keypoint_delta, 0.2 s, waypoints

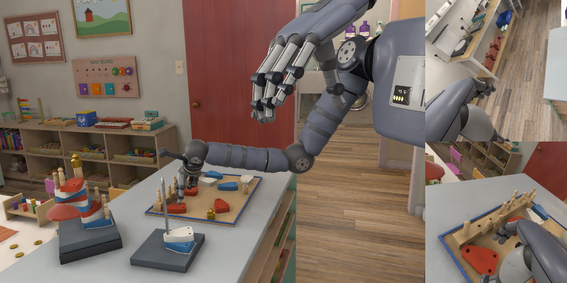R -137 477 1064, -26 97 -3, -10 0 100, 62, tips 15 8 124, 23 85 125, 7 86 125, -10 40 66, -22 39 60. L 109 75 426, 0 100 0, 95 0 32, 96, tips 15 12 123, 21 -106 124, 4 -106 125, -13 -107 122, -28 -104 102. Base. Camera 541, -1 26 96, 100 5 0

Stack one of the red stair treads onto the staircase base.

R500503499499499507501498498t500500500m500500500r500500500l500500500 L500500500
